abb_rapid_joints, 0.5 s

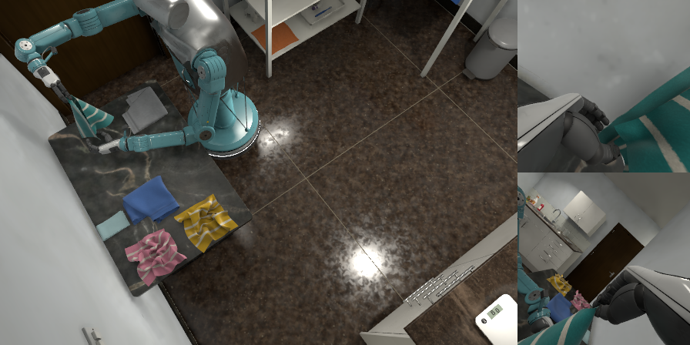R joints 111 2 -61 25 129 -82 -65, 629 27 1132, -2 50 -86, -4 86 50, 0, tips 13 41 124, 22 47 125, 4 48 126. L joints 35 15 -20 89 62 -25 48, 653 66 883, 29 -95 -11, -96 -29 0, 38, tips 15 -20 124, 21 -73 125, 4 -74 125. Torso joints 209. Base. Camera 483 1157 2409, -20 -31 -93, -81 59 -3
T_ROB_R: MoveAbsJ [111.1,2.5,-61.3,24.8,129.0,-82.3,-64.7], vmax, fine, tool0;
T_ROB_R: g_MoveTo 0.0;
T_ROB_R: Set_thumb [12.8,40.8,124.2];
T_ROB_R: Set_index [21.9,47.1,124.6];
T_ROB_R: Set_middle [3.7,47.8,125.8];
T_ROB_L: MoveAbsJ [34.8,14.7,-20.3,88.8,61.7,-25.4,47.6], vmax, fine, tool0;
T_ROB_L: g_MoveTo 38.4;
T_ROB_L: Set_thumb [14.7,-20.1,124.4];
T_ROB_L: Set_index [21.1,-73.2,125.5];
T_ROB_L: Set_middle [4.0,-73.7,125.5];
Set_torso [209.1];
Set_base [0.0,0.0,0.0];

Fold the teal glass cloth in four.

T_ROB_R: MoveAbsJ [111.1,2.5,-61.2,24.8,129.0,-82.3,-64.8], vmax, fine, tool0;
T_ROB_R: g_MoveTo 0.2;
T_ROB_R: Set_thumb [15.8,53.6,120.1];
T_ROB_R: Set_index [19.9,39.1,120.9];
T_ROB_R: Set_middle [4.4,42.5,123.0];
T_ROB_L: MoveAbsJ [35.0,14.0,-20.4,88.4,60.8,-25.3,47.8], vmax, fine, tool0;
T_ROB_L: Set_thumb [14.8,-19.9,124.2];
T_ROB_L: Set_middle [3.2,-73.9,125.3];
